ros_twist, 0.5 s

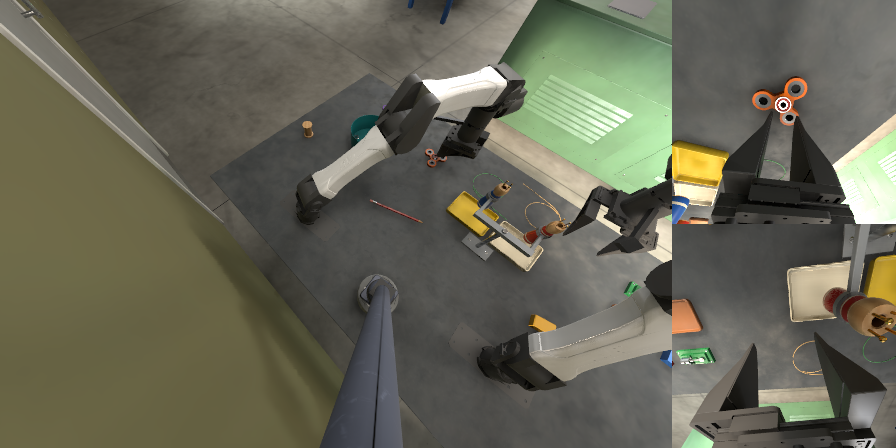R 398 -293 121, -7 -1 -100, 1 100 -1, 75. L 502 114 41, 4 -3 -100, 99 13 3, 29. Camera -115 39 622, 30 26 -92, 65 -76 0

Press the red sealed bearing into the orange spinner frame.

right_twist: {linear: {x: 0.000, y: 0.000, z: 0.000}, angular: {x: 0.00, y: 0.00, z: 0.00}}
right_gripper: {position: 0.075}
left_twist: {linear: {x: -0.003, y: 0.008, z: 0.004}, angular: {x: 0.04, y: 0.01, z: 0.01}}
left_gripper: {position: 0.010}
